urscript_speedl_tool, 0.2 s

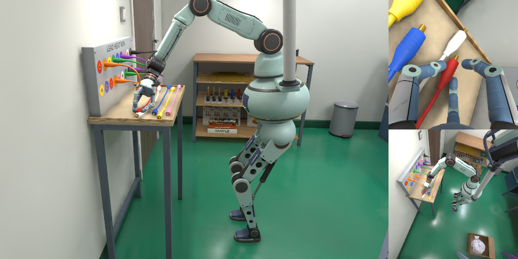R -249 401 1295, -26 67 -69, -94 -35 1, 34, tips 0 -23 145, 23 13 147, -23 14 147. Base. Camera 1245, 1 36 93, 100 -1 0

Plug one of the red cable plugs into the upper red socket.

speedl(in_tool([0.000, 0.000, 0.000, 0.00, 0.00, 0.00]), a=5)
rq_move(202)
set_thumb([0.000, 0.018, -0.010])
set_index([-0.014, -0.009, -0.010])
set_middle([0.014, -0.008, -0.010])
set_base([0.000, 0.000, 0.00])
